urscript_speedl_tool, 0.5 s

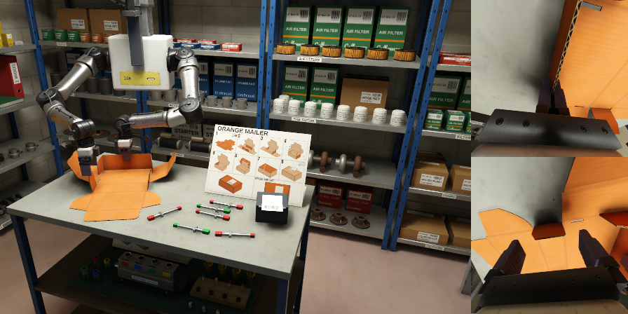R -613 658 1413, 0 100 0, -13 0 99, 94. L -515 699 1617, 1 100 -5, 12 -5 -99, 3. Base. Camera 759, 1 39 92, 100 -2 0

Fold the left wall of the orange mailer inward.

speedl(in_tool([-0.005, -0.006, 0.059, 0.00, 0.00, 0.00]), a=5) # right
rq_move(1) # right
speedl(in_tool([-0.001, 0.000, 0.006, 0.00, 0.00, 0.00]), a=5) # left
rq_move(255) # left
set_base([0.000, 0.000, 0.000])
